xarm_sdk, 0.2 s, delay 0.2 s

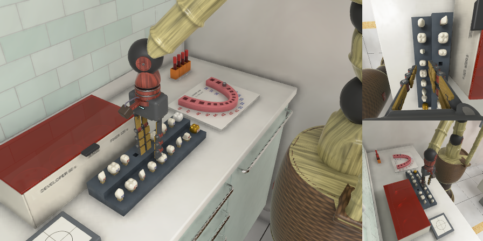R 495 282 109, 0 0 -100, 100 -2 0, 35. Camera 30 828 710, 45 -68 -58, -83 -56 0
arm.set_servo_cartesian([495.4, 281.8, 109.0, 179.8, 0.0, 89.0])
arm.set_gripper_position(227)

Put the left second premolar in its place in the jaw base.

arm.set_servo_cartesian([495.5, 281.2, 100.2, 179.8, 0.0, 88.9])
